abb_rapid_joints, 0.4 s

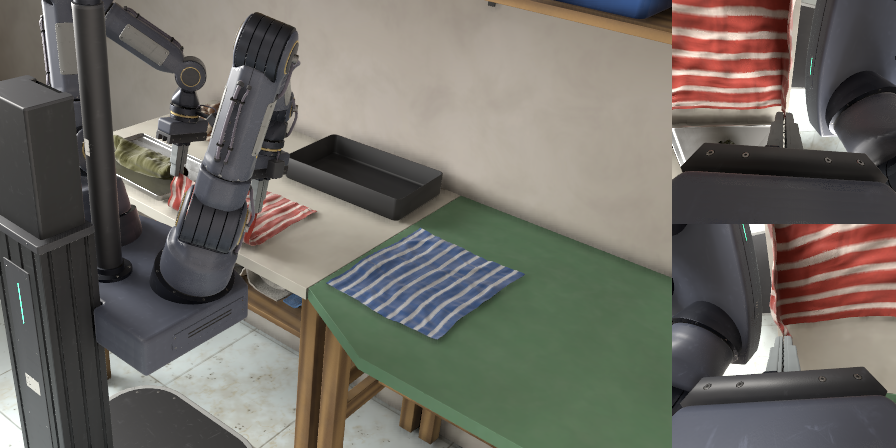R joints -38 13 -13 125 -11 62 -56, 266 -115 103, -22 0 -98, 98 0 -22, 1. L joints 4 12 32 127 -20 65 -47, 260 129 104, -21 0 -98, -98 -1 21, 2. Torso joints 417. Base. Camera -837 -1174 919, 69 53 -49, 63 -77 7
T_ROB_R: MoveAbsJ [-38.4,13.3,-13.0,125.5,-10.5,62.0,-56.1], vmax, fine, tool0;
T_ROB_R: g_MoveTo 0.8;
T_ROB_L: MoveAbsJ [3.9,12.2,31.7,127.3,-19.5,64.6,-47.2], vmax, fine, tool0;
T_ROB_L: g_MoveTo 1.9;
Set_torso [417.2];
Set_base [0.0,0.0,0.0];

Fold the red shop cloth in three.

T_ROB_R: MoveAbsJ [-32.4,23.3,-13.7,117.2,-7.0,65.0,-63.8], vmax, fine, tool0;
T_ROB_R: g_MoveTo 0.0;
T_ROB_L: MoveAbsJ [5.1,22.9,28.7,119.1,-21.3,68.7,-49.2], vmax, fine, tool0;
T_ROB_L: g_MoveTo 0.8;
